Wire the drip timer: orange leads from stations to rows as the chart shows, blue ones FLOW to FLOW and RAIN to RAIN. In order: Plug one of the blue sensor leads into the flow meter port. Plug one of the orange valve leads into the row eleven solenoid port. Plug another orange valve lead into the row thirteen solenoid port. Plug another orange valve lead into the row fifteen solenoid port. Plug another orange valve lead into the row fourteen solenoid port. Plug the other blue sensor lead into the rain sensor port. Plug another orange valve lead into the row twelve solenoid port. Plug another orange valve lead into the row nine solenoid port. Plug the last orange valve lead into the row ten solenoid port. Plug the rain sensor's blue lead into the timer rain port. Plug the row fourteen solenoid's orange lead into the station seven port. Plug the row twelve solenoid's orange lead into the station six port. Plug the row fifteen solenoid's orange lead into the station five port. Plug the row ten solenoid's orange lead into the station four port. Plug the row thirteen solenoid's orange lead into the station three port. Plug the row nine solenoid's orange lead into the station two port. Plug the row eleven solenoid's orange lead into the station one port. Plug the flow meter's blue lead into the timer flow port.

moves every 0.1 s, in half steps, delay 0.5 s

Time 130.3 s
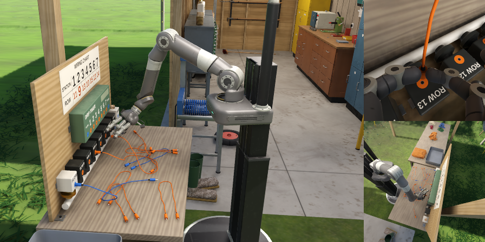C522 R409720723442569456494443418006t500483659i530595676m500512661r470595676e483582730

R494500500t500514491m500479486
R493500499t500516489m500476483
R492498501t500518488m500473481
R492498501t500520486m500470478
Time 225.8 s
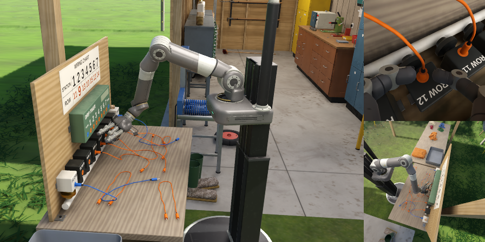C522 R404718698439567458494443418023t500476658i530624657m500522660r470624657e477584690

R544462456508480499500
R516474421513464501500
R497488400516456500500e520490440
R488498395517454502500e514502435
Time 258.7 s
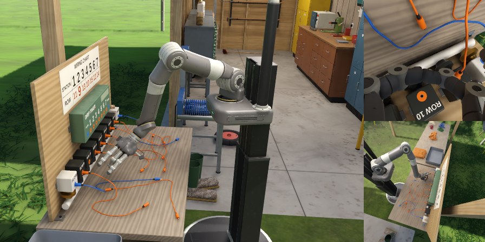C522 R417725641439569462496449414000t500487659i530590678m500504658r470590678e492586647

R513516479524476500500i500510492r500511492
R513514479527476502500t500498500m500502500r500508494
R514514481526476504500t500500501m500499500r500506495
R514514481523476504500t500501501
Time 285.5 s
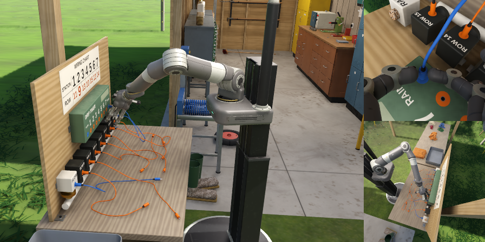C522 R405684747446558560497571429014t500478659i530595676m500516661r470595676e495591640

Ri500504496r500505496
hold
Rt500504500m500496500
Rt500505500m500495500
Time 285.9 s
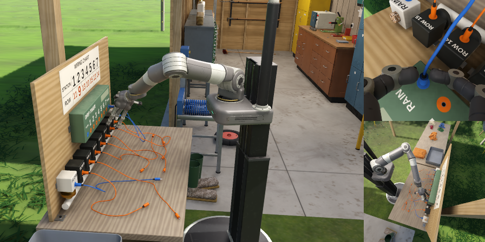C522 R407686749444557560496571429015t500480658i530618662m500518660r470618663e494594638

Rm500495500
Rt500504500m500495500
Rt500504500m500495500
Rt500499500m500499500
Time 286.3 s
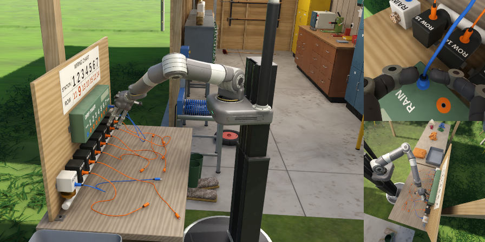C522 R407686749444557560495571429014t500480658i530620661m500518660r470625657e494595638

Rt500506496i500503497m500488493r500498501
Rt500514491i500500499m500477485r500495504
Rt500520487i500497503m500470477r500493506
Ri500495504m500470477r500492506
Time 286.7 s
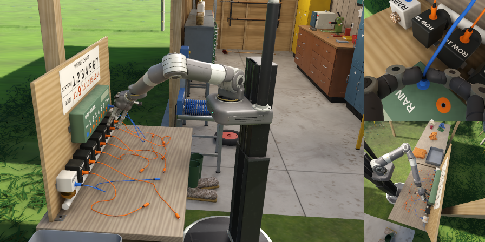C522 R407686748444557561496571429003t500485658i530619662m500512661r470624657e494595638

R498500499t500519487i500495503m500470477r500492506
R493498496t500519487i500495504r500492506
R487498497t500520486i500495503m500468475r500492505
R480498496500498500500i500494504r500492505
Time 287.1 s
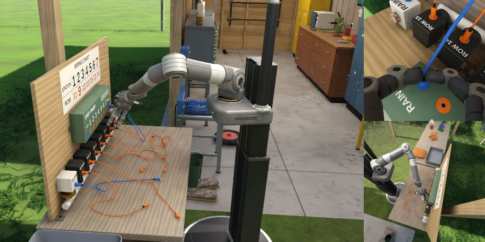C522 R407686749444557561495571429000t500487657i530615665m500510660r470620661e494595638

R474498496r500492505
R471498494i500495503r500492505
R470496492
hold
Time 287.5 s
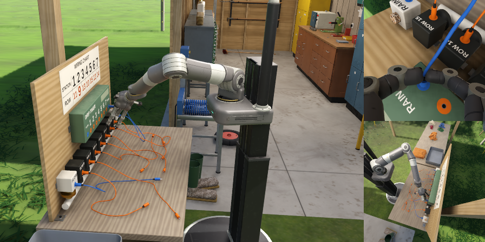C522 R406686749445557561495571429000t500487657i530610669m500509659r470610668e494595639

hold
R484498497500498500500t500519488i500499501m500469477
R496500502500500500500t500513492i500504497m500477485r500506496
R499500502t500499498i500514490m500496496r500514491
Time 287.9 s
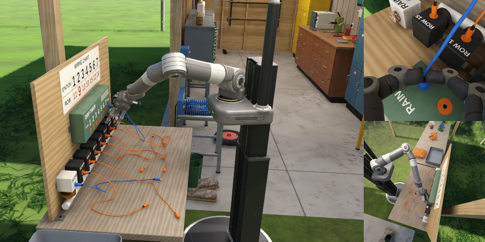C522 R405686749445557561495571430000t500488656i530604672m500509659r470601674e493595640

Rt500490502i500515489m500510501r500522485
Rt500489502i500515489m500513501r500519486
Rt500489503i500511491m500513503r500512490
R502496494t500495501m500506501
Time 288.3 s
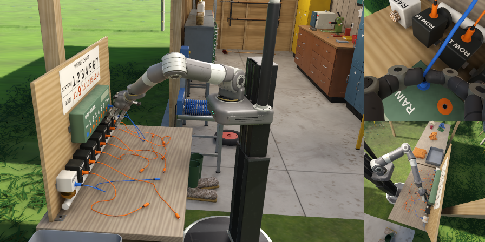C522 R405686749445557561496571430000t500488656i530603673m500509658r470599675e493595640

R508488488m500501500
R509484484t500501500m500499500
R512482484
R523486488
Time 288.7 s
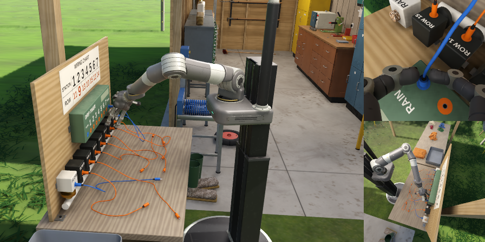C522 R404686749445557561495571430020t500478658i530621660m500521660r470622659e493595639

R538490493
R558488497
R575484496
R586484495
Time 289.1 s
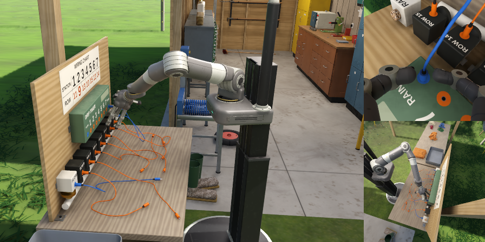C522 R406683746445557561496571430023t500476658i530625657m500522660r470624657e495593638

R589484495500500497500
R589490501498496496500
R586502508494490495500
R568524519485478487500
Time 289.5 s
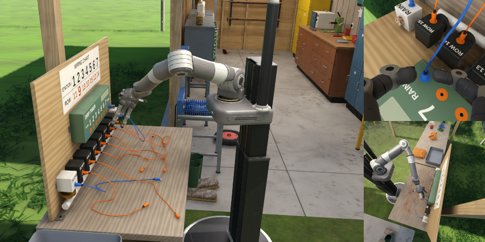C522 R418680745445557561496571429022t500477658i530625657m500522660r470625657e503590632

R548546531479466479500
R538554538478460476500
R535554536480456477500e414484621
R536552531481454479500e417502624
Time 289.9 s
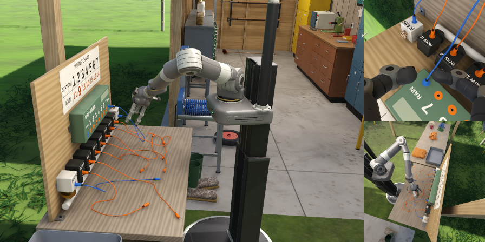C522 R438678744444560557500569428022t500477658i530625657m500522660r470625657e510586627

R536552531483454477500e424512627
R532550533484452478500e434518625
R532550533484452478500e444528623
R532548530484452481500e452538617
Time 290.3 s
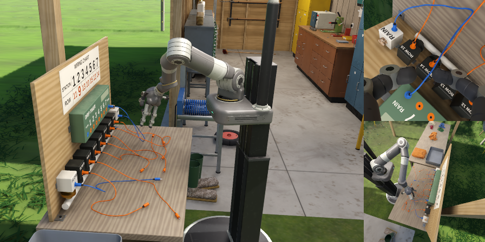C522 R446688750442574535527558423022t500477658i530625657m500522660r470625657e499579643

R531548532486452483500
R529548531486452483500
R530546529486452483500
R529546528486452483500
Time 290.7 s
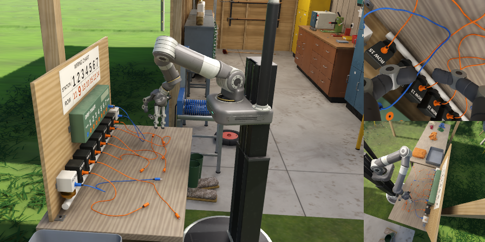C522 R455701756450586502565540435022t500477658i530625657m500522660r470625657e480584674

R527546526484452481500
R526546525484454481500
R527546526484454481500e493570563
R526546525483454480500e497574558
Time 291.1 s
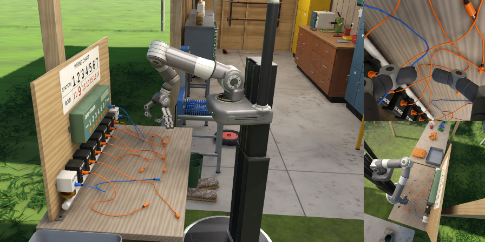C522 R461710761463591480586526457022t500477658i530625657m500522660r470625657e474591691

R524544524483456480500e503568555
R523542522484460481500e505568549
R521538518486464483500
R515530513489474485500
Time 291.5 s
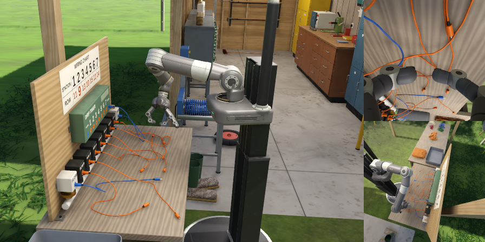C522 R468720767487590459599509489022t500477658i530625657m500522660r470625657e471604709

R509520508494484489500
R506508505498492496500
hold
hold
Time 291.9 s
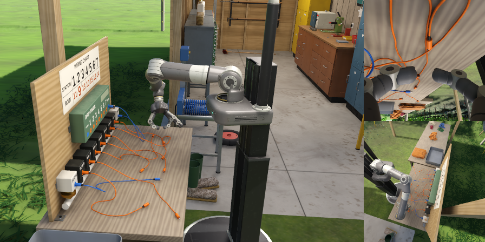C522 R475730772519583448597494524022t500477658i530625657m500522660r470625657e471623723

R498500499
hold
hold
R502512494
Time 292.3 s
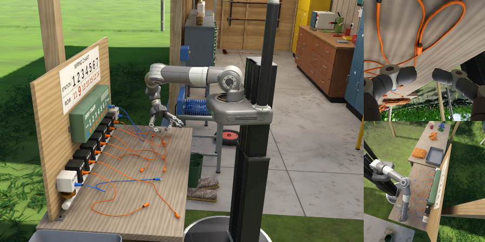C522 R477733773527580447594490533022t500477658i530625657m500522660r470625657e472627726

R503526487501502498500
R507540480500504497500
R510548477500504500500
R509550481
R505544488500502500500
